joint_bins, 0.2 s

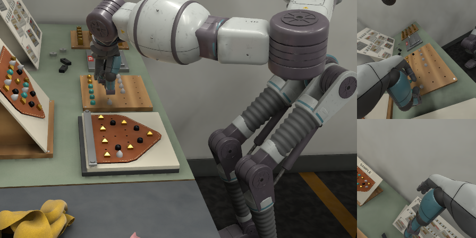R joints 109 36 -39 104 54 -111 43, 773 -187 1200, 0 0 -100, 100 0 0, 119, tips 21 -14 152, 30 130 154, 6 130 155. L joints 104 51 -82 106 103 -63 -48, 652 123 829, 1 5 -100, 10 99 6, 8, tips 24 -38 133, 26 -78 135, 9 -54 92. Torso joints 374. Camera 1036 1355 1357, -40 -82 -42, -91 41 8

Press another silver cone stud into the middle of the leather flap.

128 128 128 128 128 128 128 255 128 128 128 128 128 128 128 128 128 126 127 127 128 125 130 129 16 128 128 128 128 128 128 128 128 128 128
